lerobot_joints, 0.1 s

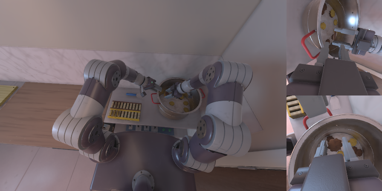R joints 10 13 43 95 59 38 -144, 453 -138 986, 21 50 -84, 98 -15 15, 44. L joints -13 6 54 81 74 47 -56, 445 -61 1042, 11 -75 -66, -24 -66 71, 30. Torso joints 751. Base. Camera 12 5 1614, 55 5 -83, 9 -100 0
{"right_j1.pos": 9.9, "right_j2.pos": 12.6, "right_j3.pos": 42.6, "right_j4.pos": 94.6, "right_j5.pos": 58.8, "right_j6.pos": 38.1, "right_j7.pos": -143.8, "right_grip.pos": 47, "left_j1.pos": -13.0, "left_j2.pos": 6.4, "left_j3.pos": 54.1, "left_j4.pos": 80.9, "left_j5.pos": 74.4, "left_j6.pos": 46.8, "left_j7.pos": -56.5, "left_grip.pos": 32, "t1.pos": 750.7, "forward.pos": 0.0, "left.pos": 0.0, "turn_left.pos": 0.0}

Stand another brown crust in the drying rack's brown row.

{"right_j1.pos": 12.2, "right_j2.pos": 7.8, "right_j3.pos": 44.8, "right_j4.pos": 96.2, "right_j5.pos": 65.3, "right_j6.pos": 45.1, "right_j7.pos": -149.7, "right_grip.pos": 43, "left_j1.pos": -15.8, "left_j2.pos": 8.0, "left_j3.pos": 55.3, "left_j4.pos": 78.5, "left_j5.pos": 78.6, "left_j6.pos": 46.3, "left_j7.pos": -58.3, "left_grip.pos": 32, "t1.pos": 750.7, "forward.pos": -0.1, "left.pos": -0.1, "turn_left.pos": 0.0}
